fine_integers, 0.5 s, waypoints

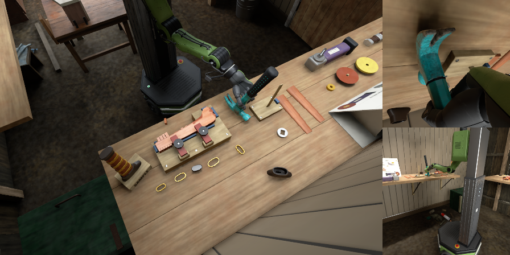R 761 -207 931, 88 -47 4, 36 62 -70, 0, tips 44 50 110, 20 42 63, 5 41 64, -10 38 59. Base. Camera 896 -673 1623, -30 31 -90, 72 70 -1
76083,-20694,93076,-2313,16017,-9933,0,4367,5014,11030,2043,4159,6272,521,4058,6380,-968,3782,5867,0,0,0

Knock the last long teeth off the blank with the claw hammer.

75305,-20462,93339,-1991,14903,-10056,0,2575,7915,9129,2240,3579,6399,519,3968,6370,-951,3692,5915,0,0,-7
